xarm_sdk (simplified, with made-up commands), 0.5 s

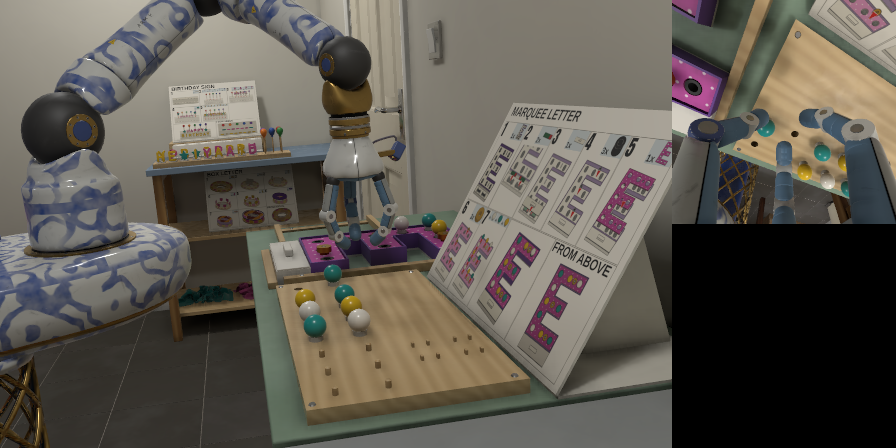R 406 -233 74, 2 1 -100, -42 -91 -1, 36, tips 0 -26 147, 22 13 146, -22 13 146. Base. Camera -128 -1035 304, 51 83 -21, 84 -54 -7
arm.set_servo_cartesian([406.3, -232.7, 74.1, -179.2, -0.7, -24.8])
arm.set_gripper_position(212)
arm.move_thumb(0.0, -25.9, 146.5)
arm.move_index(22.3, 13.1, 146.1)
arm.move_middle(-21.9, 12.9, 146.1)
base.move(0.0, 0.0, 0.0)

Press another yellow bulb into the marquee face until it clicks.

arm.set_servo_cartesian([292.6, -277.7, 55.8, -179.7, -0.2, -24.8])
arm.set_gripper_position(213)
arm.move_thumb(0.0, -25.5, 146.7)
arm.move_index(21.5, 12.5, 146.2)
arm.move_middle(-21.2, 12.4, 146.4)
